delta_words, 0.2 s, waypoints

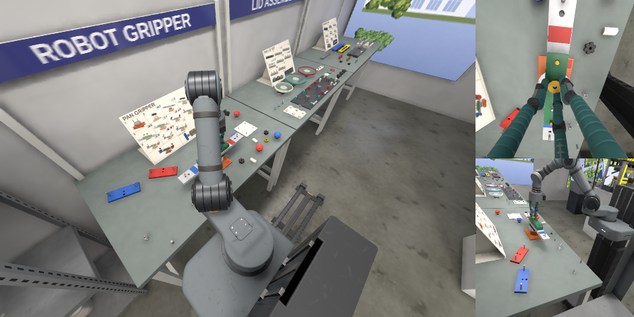R -107 659 638, 0 100 0, 99 0 11, 27. Base. Camera 793, 0 77 64, 100 0 0

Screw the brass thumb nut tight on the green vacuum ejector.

R right 1 near 1 cw 1 close 11 B500500500
